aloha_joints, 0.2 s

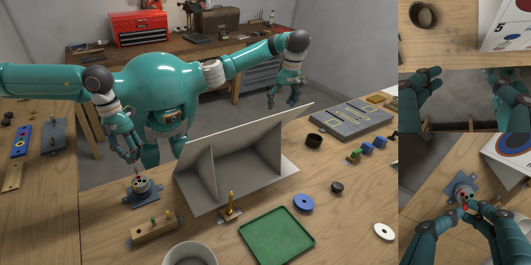R joints 151 84 -94 127 111 -78 20, 429 -162 148, 22 11 -97, 57 79 22, 0, tips 0 -8 145, 12 11 147, -12 2 144. L joints 126 122 -72 120 -63 106 -60, 338 425 159, -1 -1 -100, 0 -100 1, 74, tips 0 46 145, 12 -45 146, -12 -45 146. Torso joints 359. Base. Camera 930 -119 603, -74 25 -62, 33 94 -1
[2.200, 2.131, -1.263, 2.095, -1.108, 1.856, -1.040, 0.59, 0.000, 0.046, 0.145, 0.012, -0.045, 0.146, -0.012, -0.045, 0.146, 2.628, 1.463, -1.639, 2.222, 1.937, -1.365, 0.347, 0.00, 0.000, -0.008, 0.145, 0.012, 0.011, 0.147, -0.012, 0.002, 0.144, 0.359, 0.000, 0.000, 0.000]

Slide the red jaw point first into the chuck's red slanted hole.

[2.200, 2.131, -1.263, 2.095, -1.108, 1.856, -1.040, 0.59, 0.000, 0.046, 0.145, 0.012, -0.045, 0.146, -0.012, -0.045, 0.146, 2.620, 1.463, -1.642, 2.227, 1.929, -1.358, 0.349, 0.00, 0.000, 0.001, 0.141, 0.012, -0.001, 0.143, -0.012, 0.000, 0.144, 0.359, 0.000, 0.000, 0.000]
